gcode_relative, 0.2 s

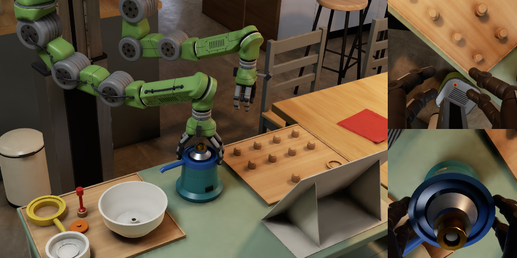R 599 63 137, 0 0 -100, 79 62 0, 115, tips 19 -66 147, 18 66 147, -18 65 147, -18 -66 147. L 494 369 182, 0 0 -100, 49 -87 0, 46, tips 18 31 147, 18 -31 147, -18 -30 146, -18 30 146. Base. Camera 1677 -914 1144, -64 56 -53, 65 76 2

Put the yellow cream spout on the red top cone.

T1 G91 G1 X-0.8 Y0.0 Z1.4 A0.0 B0.2 C0.2 S126.1
T1 M100 (thumb) 0.0 -5.8 0.0
T1 M100 (index) 0.0 5.9 0.0
T1 M100 (middle) 0.0 6.1 0.0
T1 M100 (ring) 0.0 -4.8 0.0
T2 G91 G1 X0.0 Y0.0 Z0.0 A0.0 B0.0 C0.0 S45.8
